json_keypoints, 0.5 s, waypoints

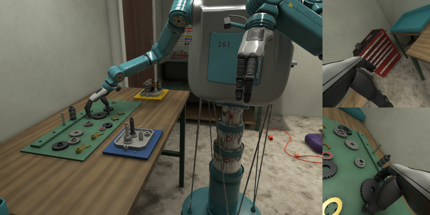R 179 -634 27, 1 -1 -100, 62 -78 1, 77, tips 15 1 125, 24 93 125, 6 93 126. L 468 66 316, 0 0 -100, -100 0 0, 96, tips 15 12 123, 21 -106 124, 4 -106 125. Base. Camera 1014 95 471, -85 -38 -37, -40 91 -2
{"right": {"points": [178.4, -633.3, 147.0, 148.9, -596.1, 26.6, 209.5, -672.1, 27.4], "thumb": [14.9, 0.7, 124.6], "index": [23.8, 92.8, 125.4], "middle": [6.3, 93.0, 125.8]}, "left": {"points": [468.3, 65.9, 435.6, 410.3, 65.9, 315.6, 526.3, 66.0, 315.6], "thumb": [15.2, 12.0, 123.1], "index": [21.2, -105.7, 124.2], "middle": [4.1, -106.2, 125.3]}, "base": [0.0, 0.0, 0.000]}

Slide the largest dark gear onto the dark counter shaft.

{"right": {"points": [178.3, -633.3, 143.0, 149.0, -596.2, 22.5, 209.4, -672.0, 23.5], "thumb": [15.0, 1.1, 124.5], "index": [23.8, 93.0, 125.4], "middle": [6.2, 92.9, 124.7]}, "left": {"points": [468.0, 66.1, 435.8, 410.1, 66.0, 315.8, 526.1, 66.0, 315.8]}, "base": [-0.1, 0.0, 0.001]}
